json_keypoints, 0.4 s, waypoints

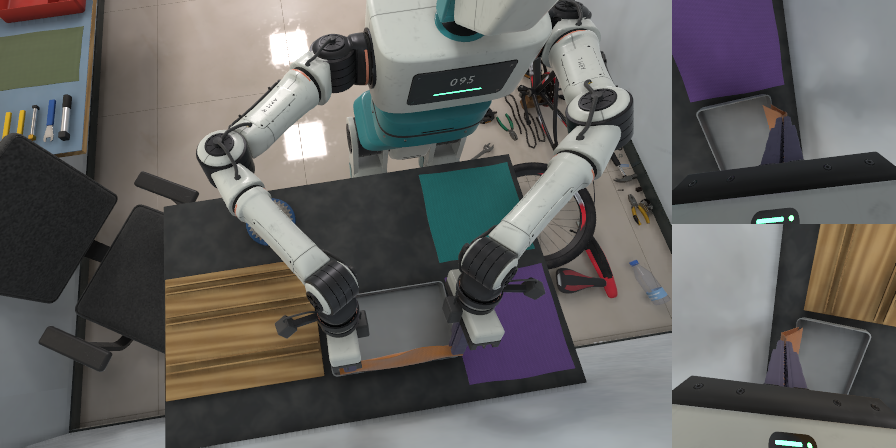R 633 -305 170, 44 3 -90, -90 1 -44, 2. L 634 -91 169, 44 -4 -90, 90 -1 44, 2. Base. Camera 604 -306 939, -32 2 -95, 15 99 -3
{"right": {"points": [580.0, -308.6, 277.6, 642.6, -304.9, 174.7, 622.5, -304.7, 164.9]}, "left": {"points": [581.3, -86.6, 276.8, 644.0, -91.4, 174.0, 623.9, -91.1, 164.1]}, "base": [0.0, 0.0, 0.000]}

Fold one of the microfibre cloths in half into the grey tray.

{"right": {"points": [580.1, -308.9, 259.9, 641.6, -305.4, 156.4, 623.1, -305.3, 147.4]}, "left": {"points": [582.6, -87.5, 258.6, 645.0, -92.3, 155.6, 625.8, -92.0, 146.2]}}
